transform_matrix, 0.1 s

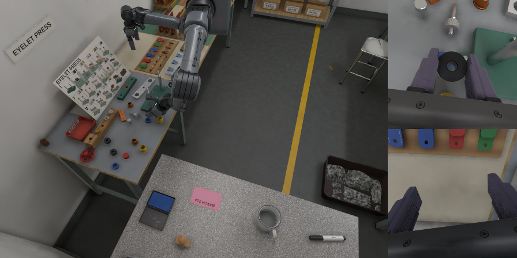R 516 -138 935, 0 0 -100, 0 100 0, 94. L 308 382 875, 69 -16 -71, -23 -97 0, 39. Base. Camera -76 1171 1919, 10 -55 -83, -99 -12 -4
right matrix: -1.000 0.000 0.000 0.516 0.000 1.000 0.000 -0.138 0.000 0.000 -1.000 0.935; gripper: 0.094
left matrix: 0.691 -0.228 0.687 0.308 -0.163 -0.974 -0.159 0.382 0.705 -0.002 -0.709 0.875; gripper: 0.039
base: 0.000 0.000 0.000

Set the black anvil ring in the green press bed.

left matrix: 0.689 -0.229 0.688 0.273 -0.162 -0.973 -0.162 0.346 0.706 0.000 -0.708 0.879; gripper: 0.029
